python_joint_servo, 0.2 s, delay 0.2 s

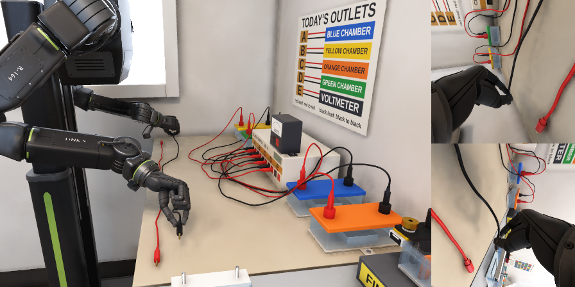R joints -52 16 -2 128 -55 -47 23, 244 -357 57, 13 -75 -65, 99 11 6, 0, tips 17 31 104, 14 48 105, 6 37 56, -8 34 50, -18 34 46. L joints -51 15 0 128 -56 -46 23, 249 362 59, 14 75 -64, -99 11 -8, 0, tips 16 -31 105, 15 -47 104, 5 -37 57, -8 -35 50, -18 -34 46. Torso joints 821. Base. Camera 234 -935 410, 15 94 -30, 99 -15 0
right.servo_j([-0.902, 0.280, -0.029, 2.242, -0.963, -0.826, 0.406])
right.gripper.move(0.000)
right.move_thumb(0.017, 0.031, 0.104)
right.move_index(0.014, 0.048, 0.105)
right.move_middle(0.006, 0.037, 0.056)
right.move_ring(-0.008, 0.034, 0.050)
right.move_little(-0.018, 0.034, 0.046)
left.servo_j([-0.893, 0.259, -0.005, 2.233, -0.971, -0.795, 0.408])
left.gripper.move(0.000)
left.move_thumb(0.016, -0.031, 0.105)
left.move_index(0.015, -0.047, 0.104)
left.move_middle(0.005, -0.037, 0.057)
left.move_ring(-0.008, -0.035, 0.050)
left.move_little(-0.018, -0.034, 0.046)
torso.move(0.821)
base.move(0.000, 0.000, 0.000)

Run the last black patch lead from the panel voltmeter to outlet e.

right.servo_j([-0.863, 0.435, -0.147, 2.356, -0.897, -0.741, 0.259])
right.move_thumb(0.018, 0.037, 0.102)
right.move_index(0.015, 0.042, 0.103)
right.move_ring(-0.008, 0.035, 0.050)
left.servo_j([-0.849, 0.304, -0.182, 2.350, -1.044, -0.681, 0.318])
left.move_thumb(0.016, -0.036, 0.103)
left.move_index(0.016, -0.042, 0.102)
left.move_little(-0.017, -0.034, 0.046)
